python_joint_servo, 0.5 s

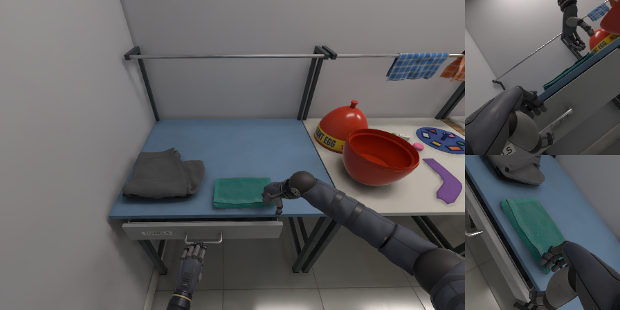R joints 41 35 -58 92 42 -63 22, 553 -147 841, -13 -6 -99, 89 43 -14, 48, tips 15 15 124, 21 78 125, 4 78 125, -13 79 122, -27 81 110. L joints -7 24 -50 79 -114 -46 137, 427 107 728, 77 -15 -62, -61 13 -78, 37, tips 15 -22 124, 21 -73 125, 4 -74 125, -12 -74 122, -27 -76 109. Torso joints 761. Base. Head 0 42. Camera 134 0 1479, 74 0 -67, 0 -100 0
right.servo_j([0.718, 0.618, -1.004, 1.608, 0.734, -1.104, 0.376])
right.gripper.move(0.048)
right.move_thumb(0.015, 0.015, 0.124)
right.move_index(0.021, 0.078, 0.125)
right.move_middle(0.004, 0.078, 0.125)
right.move_ring(-0.013, 0.079, 0.122)
right.move_little(-0.027, 0.081, 0.110)
left.servo_j([-0.119, 0.421, -0.880, 1.386, -1.992, -0.806, 2.390])
left.gripper.move(0.037)
left.move_thumb(0.015, -0.022, 0.124)
left.move_index(0.021, -0.073, 0.125)
left.move_middle(0.004, -0.074, 0.125)
left.move_ring(-0.012, -0.074, 0.122)
left.move_little(-0.027, -0.076, 0.109)
torso.move(0.761)
base.move(0.000, 0.000, 0.000)
head.move(0.000, 0.734)

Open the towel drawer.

right.move_thumb(0.015, 0.016, 0.125)
left.servo_j([0.101, 0.300, -0.999, 0.969, -2.139, -0.979, 2.684])
left.gripper.move(0.035)
left.move_thumb(0.015, -0.021, 0.124)
left.move_index(0.022, -0.071, 0.125)
left.move_middle(0.004, -0.071, 0.125)
left.move_ring(-0.012, -0.072, 0.122)
left.move_little(-0.027, -0.074, 0.109)
